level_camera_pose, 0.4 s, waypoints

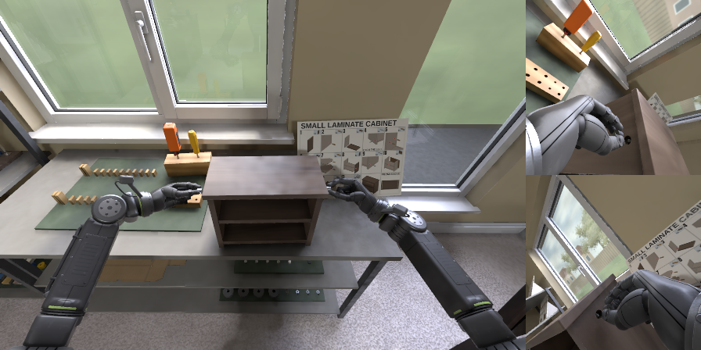R 190 444 430, -100 2 6, 6 -22 97, 7, tips 14 30 104, 20 49 105, 5 51 105, -8 35 48, -18 34 44. L -183 443 425, 100 1 5, 5 -43 -90, 7, tips 12 -29 104, 20 -47 105, 6 -50 106, -9 -36 48, -19 -34 44. Base. Head 0 42. Camera 1405, 0 67 74, 100 0 0
R548611358400502506506478597007t500500500i500500500m500500500r500500500l500500500 L454611356600501505505457410007t500500500i500500500m500500500r500500500l500500500 B500500500 E500500

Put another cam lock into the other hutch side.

R545611357400502506506478597000t501505498i499496499m500497499 L457611356600502504504457410000t500494499i500501500m500505498 B500499500 E499500
